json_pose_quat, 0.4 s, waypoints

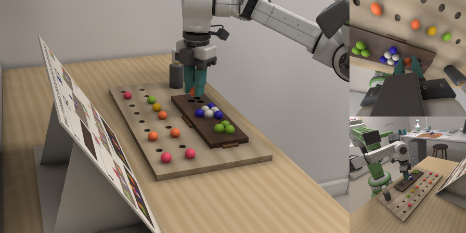R 789 58 84, 1 0 -100, 67 -74 0, 23. Camera 954 1120 532, -10 -89 -44, -99 10 1
{"arm": {"position": [0.789, 0.058, 0.084], "rotation": [0.001, 0.933, 0.359, 0.003], "gripper": 0.023}}

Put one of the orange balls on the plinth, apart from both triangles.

{"arm": {"position": [0.773, -0.002, 0.072], "rotation": [-0.002, 0.929, 0.370, 0.000], "gripper": 0.020}}
